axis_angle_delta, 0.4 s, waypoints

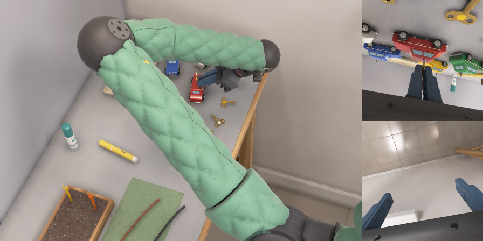R 636 83 1049, 0 0 -100, 0 100 0, 110. L 555 590 884, -17 79 -59, -98 -21 0, 5. Camera -411 193 2146, 52 26 -81, 36 -93 -7

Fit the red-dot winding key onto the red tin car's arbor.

right position: 0.0 0.0 0.0; rotation: 0.76 -0.65 -0.05 0.1
left position: 0.0 0.0 -0.4; gripper: 0.0
